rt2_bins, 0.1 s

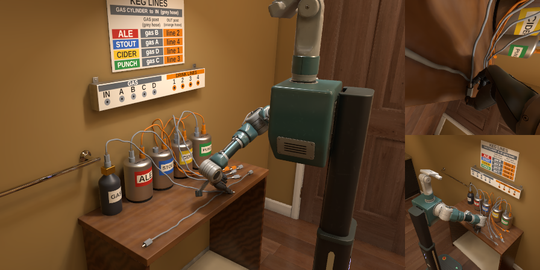R 389 -243 16, -52 -54 -67, 81 -56 -18, 16, tips 15 25 124, 15 68 126, 6 44 74, -10 41 66, -21 39 59. Base. Camera -152 961 727, 46 -83 -32, -87 -49 1

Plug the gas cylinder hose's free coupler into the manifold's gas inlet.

0 128 128 126 128 128 128 213 128 128 128 128 128 128 128 128 128 128 128 128 128 128 128 128 128 128
